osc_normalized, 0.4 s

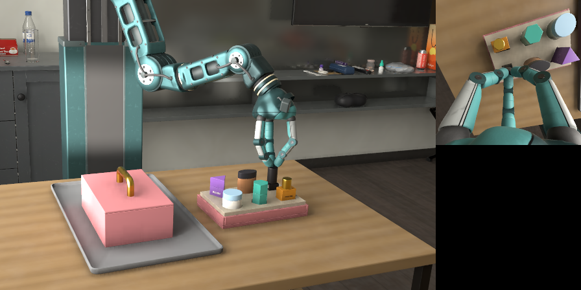R 518 258 103, 27 -6 -96, -66 -74 -14, 4, tips 0 -9 153, 12 7 152, -8 4 153. Base. Camera 1623 -352 514, -88 38 -29, 38 92 5

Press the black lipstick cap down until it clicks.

[-0.008, -0.013, -0.062, -0.007, 0.009, 0.000, 1.00, 0.000, 0.018, 0.001, -0.026, -0.015, 0.001, 0.007, -0.010, 0.002, 0.000, 0.000, 0.000]
